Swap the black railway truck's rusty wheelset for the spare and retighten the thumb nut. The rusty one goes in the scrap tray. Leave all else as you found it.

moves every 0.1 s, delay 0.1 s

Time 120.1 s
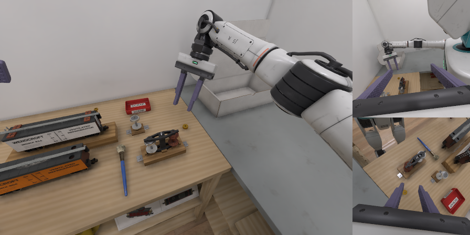C542 R505577349469592474415486551048e560531302 L459516271583532545546507411128e374563252

R485498480491514506500
R485497481491514506500
R485497481491514506500
R485498481490513506500
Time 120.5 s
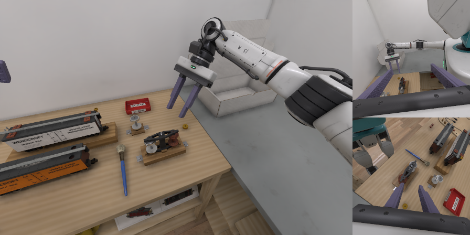C542 R498576341456585470429487570048e570538301 L459516271583532545545507411128e374563252

R485498481490513507500
R485497481491514507500
R485497481491514506500
R486498482491513506500
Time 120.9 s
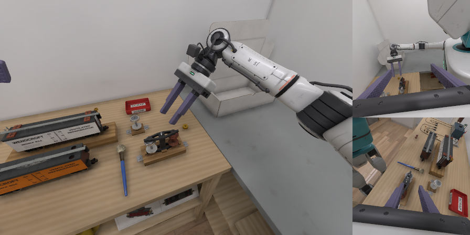C542 R491575332441575470447492584048e580545299 L459516271583532545545507411128e374563252

R487500484491512506500
R490505488493509504500
R493509492496506503500
R497510496
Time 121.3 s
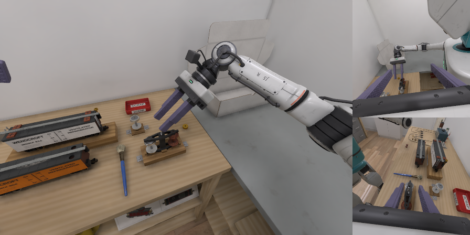C542 R486575325431567473463499593048e586552296 L459516271583532545545507411128e374563252

R500509499
R500505500
hold
hold
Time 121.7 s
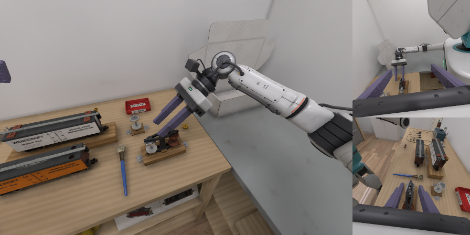C542 R485579324429566474465500594048e588554294 L459516271583532545546507411128e374563252

R500504499
R500509499
R500515499499499500500
R500518500
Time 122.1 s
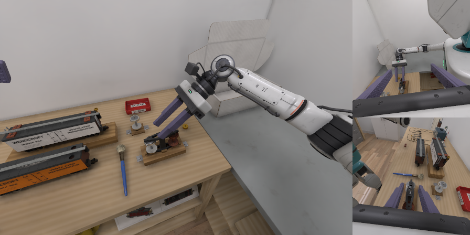C542 R485582324429565473465500594048e588555294 L459516271583532545546507411128e374563252

R500519499500499499500
R500516500
R500511500
R500507500
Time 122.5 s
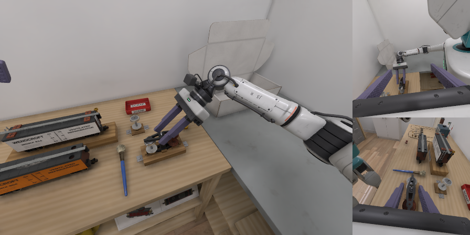C542 R485589324430566472464501593048e587559293 L459516271583532545546507411128e374563252

R500504500
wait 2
R500499500500500500460
R500499500500500500460
R500499500500500500460
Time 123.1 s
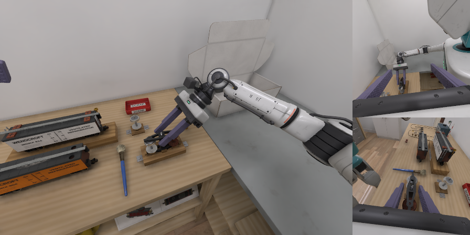C542 R485591324430566472464501593048e587559293 L459516271583532545546507411128e374563252

hold
R500500500
R500500500500500500469
hold
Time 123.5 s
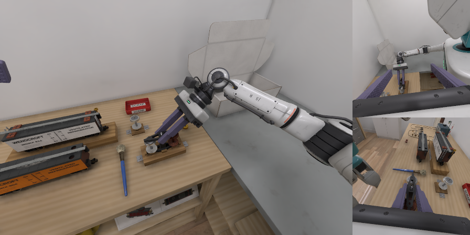C542 R485590324430566472464501593027e587559293 L459516271583532545546507411128e374563252

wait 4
R500498500 L501502506499500501460
R500495500 L503504514499499501460
R500486500 L505507524498499502460
R502479501 L508510533497499504500
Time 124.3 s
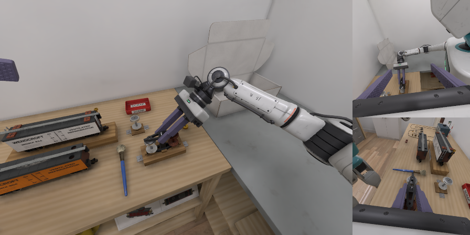C542 R485590324430566472464501593027e587559293 L459517274583534545546506411128e374563252

R509475504 L512513541497498504460
R519474508 L515517545497497504460e503493510
R531479513 L518521546496497504478e507495516
R542487516 L521523544496497504500e511497521
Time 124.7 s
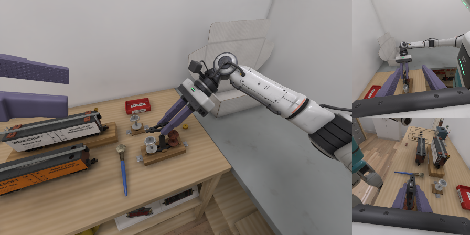C542 R489579325430566473464501593027e589554294 L465523291579541545547504412062e374560254

R547491518 L523526541497497505500e514501523
R548492519 L525529538497497505500
R547492519500500500500 L526532534497497504500
R544493517 L527534531497497504500
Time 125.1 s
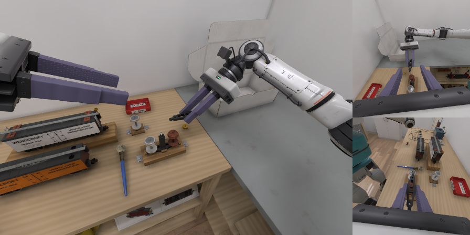C542 R509574333430566472464501593027e596550291 L475535309574550545550503413060e380560264

R532495512 L528536528496497505500
R520497508 L528538526496497505500
R510499504 L527541522496497506500
L526543519495497506500
